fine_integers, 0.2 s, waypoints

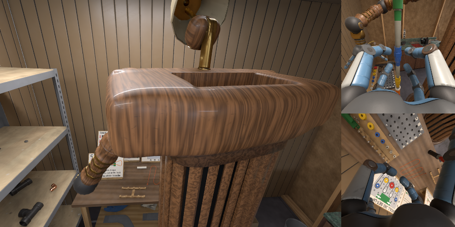R 564 -314 381, 0 0 -100, 10 100 0, 17, tips 0 -18 163, 146 0 157, 0 18 163, -146 0 157. L 445 -5 588, -43 -90 0, -64 30 71, 56, tips 0 38 178, 38 0 179, 0 -37 179, -37 0 179. Base. Camera -453 298 1127, 86 -33 -39, -33 -94 5
56441,-31375,38093,1500,31374,1,1691,0,-1816,16283,14633,-19,15721,16,1835,16266,-14624,22,15717,44450,-538,58811,12929,-9069,2670,5572,0,3796,17840,3794,-34,17889,-21,-3736,17877,-3719,5,17853,0,0,0

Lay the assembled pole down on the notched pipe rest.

56420,-31332,36202,1501,31371,13,1670,0,-1778,16322,14582,-20,15680,15,1867,16263,-14577,22,15673,44455,-514,56858,12935,-9072,2669,5610,0,3870,17841,3827,-38,17901,-26,-3762,17887,-3747,12,17864,-9,-7,-2
